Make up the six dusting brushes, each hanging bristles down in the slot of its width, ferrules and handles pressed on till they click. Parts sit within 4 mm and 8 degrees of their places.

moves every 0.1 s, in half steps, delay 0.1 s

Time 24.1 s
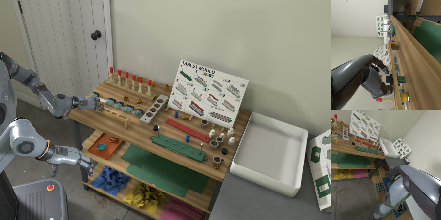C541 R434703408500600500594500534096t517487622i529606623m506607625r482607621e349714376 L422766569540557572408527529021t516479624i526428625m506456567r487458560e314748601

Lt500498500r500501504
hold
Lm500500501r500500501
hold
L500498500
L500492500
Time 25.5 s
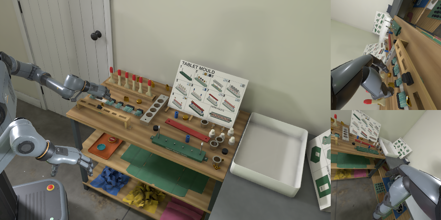C541 R434703408500600500594500534096t517487622i529606623m506607625r482607621e349714376 L431759579530581550405521523027t517483623i526424625m506456575r487460566e319741608

L554518568443502527500
L554520568444502525500
L551530566447502522500
L548542557451502521500
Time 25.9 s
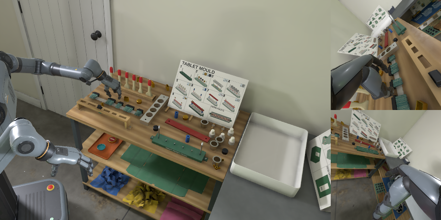C541 R434703407501600500594500534096t517487622i529606623m506607625r482607621e349714376 L444764593510599508402508519027t517483623i526424625m506456575r487460566e329733611

L530550535469502513500
L512550514487500505500
L500534503
L497514500500500500500
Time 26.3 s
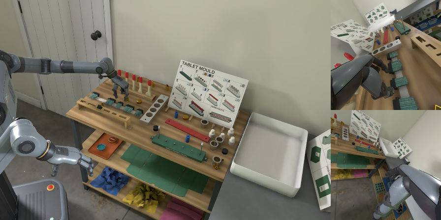C541 R435703408500600500594500534096t517487622i529606623m506607625r482607621e349714376 L451773600499599484402502519027t517483623i526424625m506456575r487460566e338732608

hold
hold
L500516500t500497500i500503500
L499532499t500495500i500505500
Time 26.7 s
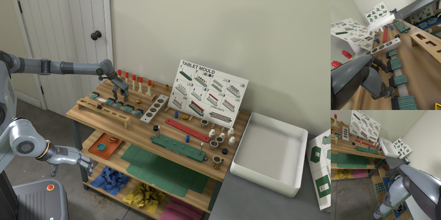C541 R434703408500600500594500534096t517487622i529606623m506607625r482607621e349714376 L450775600499599484402502519027t517483623i526424625m506456575r487460566e338732608

L499532499
L500520500t500496500i500505500
L500510500t500496500i500505500
Li500505500
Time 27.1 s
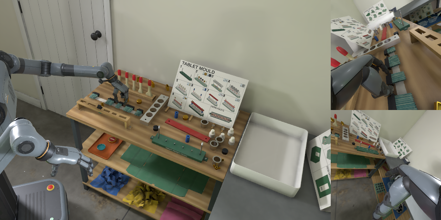C541 R434703408500600500594500534096t517487622i529606623m506607625r482607621e349714376 L450781600499599484402502519019t517479623i526429625m506456575r487460566e339734607

Lt500496500i500505500
Lt500501500i500501500
Lt501495499i500505499m500500499
Lt501491498i499509497m500500497r500500497
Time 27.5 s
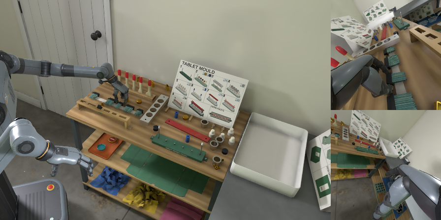C541 R434703407500600500594500534096t517487622i529606623m506607625r482607621e349714376 L450781600499599484402502519016t517477624i525433625m506456575r487460566e338734607

Lt501487497i499511496
L500496500m500500497r500500497
L500478500t501492498i499508498m500500497r500500497
L500454497503500500500m500500497r500500497
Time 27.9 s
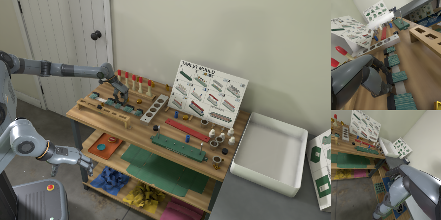C541 R434703408500600500594500534096t517487622i529606623m506607625r482607621e349714376 L450781600499599484402502519010t516473623i525436624m506456571r487460563e338734607

L498426485513500495500t502492499m500500497r500500497
L496412472525500490500i499509498m500500497r500500497
L494428456537498483500t502489498i499510497m500500497
L492454444547500478500t502487497i499512496m500500497r500499498
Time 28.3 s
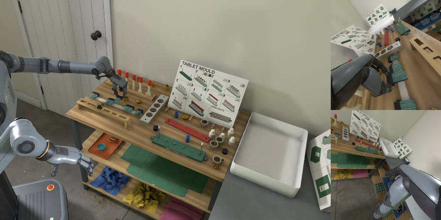C541 R434703408500600500594500534096t517487622i529606623m506607625r482607621e349714376 L450765597505600497402505519011t516473623i525437624m506456567r487460559e336731610

L492468438551500477500t503486496i499513495m500500497r500499498
L492472438551500477500t503485496i499514495m500499498
L492476438551500477500t504484496i499515495m500499498r500499499
L492476441551500477500
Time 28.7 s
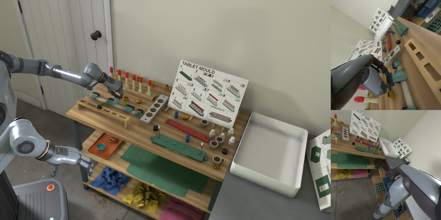C541 R434703407500600500594500534096t517487622i529606623m506607625r482607621e349714376 L448758585522592533404515522010t516473623i525437624m506455564r487459557e333734609

L493476439551500477500
L493476439551500477500
L493476442551500477500
L493476442551500477500
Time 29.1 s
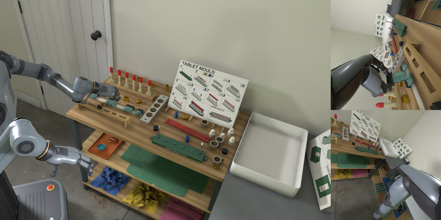C541 R434703407500600500594500534096t517487622i529606623m506607625r482607621e349714376 L447752575535572560407522528010t516473623i525437624m506455563r487458557e336739604

L495478444551498477500e536504476
L495480446551498477500
L495496449549500479500
L495514455544500481500
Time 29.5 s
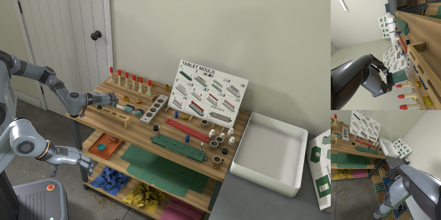C541 R434703407500600500594500534096t517487622i529606623m506607625r482607621e349714376 L445746562545533583411527537010t516473623i525437624m506455563r487458557e343740599

L497530473528500487500
L498540490510500495500
L500530500
L500510500500500500500t503489498i499511497r500499499
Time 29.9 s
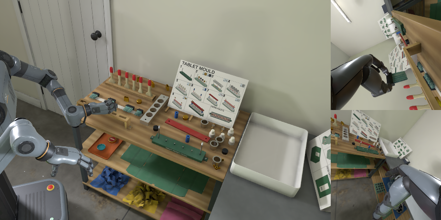C541 R434703407500600500594500534096t517487622i529606623m506607625r482607621e349714376 L445752557547516587413527541010t516473623i525437624m506455563r487458557e345743594

L500500500t502494499i499507499
Li499507498
L501502501499500501500
L500506503499502507500
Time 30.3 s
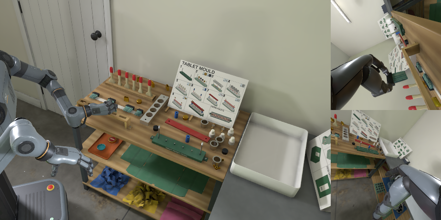C541 R434703407500600500594500534096t517487622i529606623m506607625r482607621e349714376 L445752557547516587413528541011t517474623i525437625m506455563r486457556e345743594

L499512504496506513500
L499512504
L500510503
L500510500
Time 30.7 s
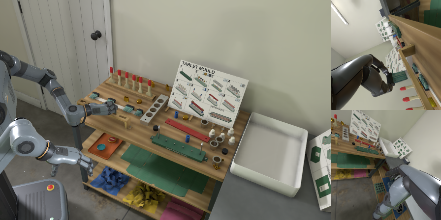C541 R434703408500600500594500534096t517487622i529606623m506607625r482607621e349714376 L445755558548520585413523543011t517474624i525437625m506455563r486457556e344743595

L500512500
L500514500
L500514500
L499510499
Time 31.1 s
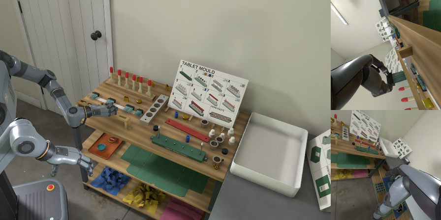C541 R434703407500600500594500534096t517487622i529606623m506607625r482607621e349714376 L445757558548520586413523543011t517474624i525437625m506455563r486457556e344743595

Le503496503
hold
hold
L500516500
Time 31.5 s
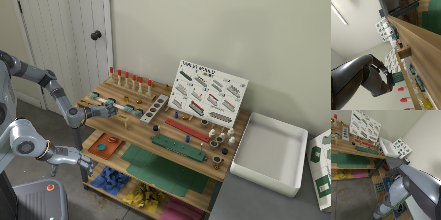C541 R434703407500600500594500534096t517487622i529606623m506607625r482607621e349714376 L445758558548520585413523543011t517474624i525437625m506455563r486457556e344743595

L500530500
L499534501
L500528500
L500520500
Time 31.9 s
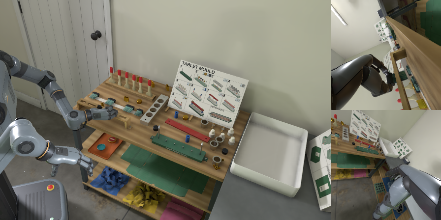C541 R434703407500600500594500534096t517487622i529606623m506607625r482607621e349714376 L445764558548520586413523543011t517474624i525437625m506455563r486457556e344744594

L500512500
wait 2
Lt502494499i500505499
Lt501498500i500502500
Lt500501500i500499500
Lt500501500i500499500
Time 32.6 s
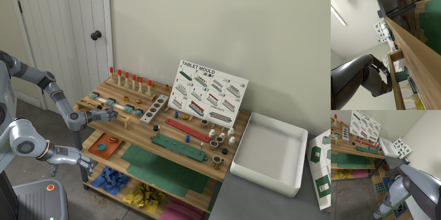C541 R434703407500600500594500534096t517487622i529606623m506607625r482607621e349714376 L445766558548520586413523543013t516475624i525435625m506455563r486457556e343745593

Lt500502500i500498500
Lt500502500i500498500
Lt501506500i501494500m500500502r500501502
Lt501512500i501489500m500501506r500502506
Lt501514500i501486500m500500506r500502507
L500500500t500509500m500500506r500502506
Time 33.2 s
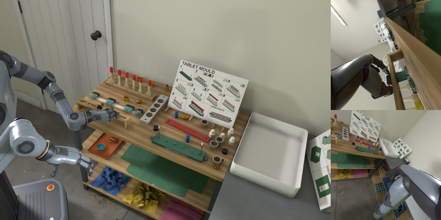C541 R434703407500600500594500534096t517487622i529606623m506607625r482607621e349714376 L445766558548520586413523543022t517481624i526429625m506455565r487458558e343745593

Lm500500506r500501505
hold
Lm500501503r500500502
Lt500499500
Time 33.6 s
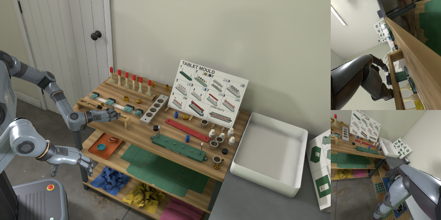C541 R434703407500600500594500534096t517487622i529606623m506607625r482607621e349714376 L445766558548520586413523543036t517490624i527419625m506456574r487460566e343745593

Lm500500501r500500501
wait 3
L500494500
L500474503499500501500
L500454508494500503500
L504456528479500511500e491482527
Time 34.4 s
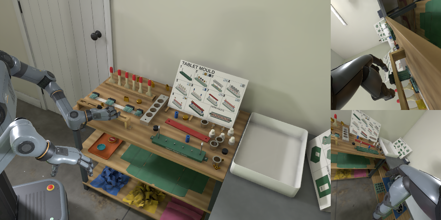C541 R434703407500600500594500534096t517487622i529606623m506607625r482607621e349714376 L445764558548520585413523543035t517489624i527419625m506456575r487460567e343745594

L505468551463500517500e480476539
L507484569453500522500
L506500582450500525500
L493506591447500525500
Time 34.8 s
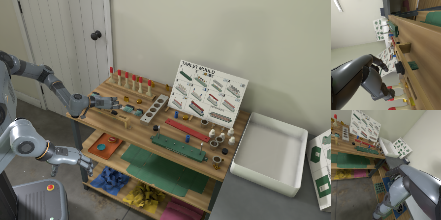C541 R434703407500600500594500534096t517487622i529606623m506607625r482607621e349714376 L446758567544545578410522538035t517489624i527419625m506456575r487460567e339740601

L476508594447500525500
L462508598447500525500e429442560
L453508598447500525500
L449508600447500525500
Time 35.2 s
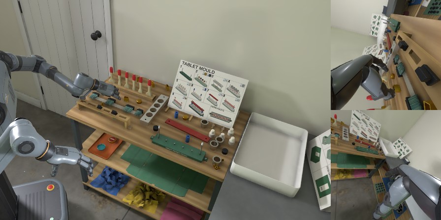C541 R434703407500600500594500534096t517487622i529606623m506607625r482607621e349714376 L441761589531581550406517531035t517489624i527419625m506456575r487460567e326731613

L448510596449502526500
L445512593447500528500
L439512588446498526500e456434519
L427512571446500526500e459456509
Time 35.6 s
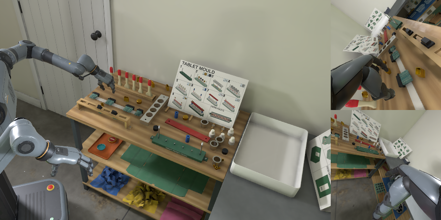C541 R434703408500600500594500534096t517487622i529606623m506607625r482607621e349714376 L429764608513598516404509527035t517489624i527419625m506456575r487460567e313713622

L416516556446502526500
L420526543450500525500
L431540531456500522500
L455550516471502514500
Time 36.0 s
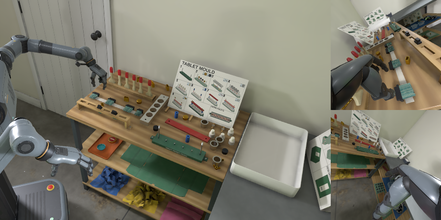C541 R434703408500600500594500534096t517487622i529606623m506607625r482607621e349714376 L414767618498599483403502526035t517489624i527419625m506456575r487460567e305706624

L482550505488502508500
L496532499
L499514499
hold
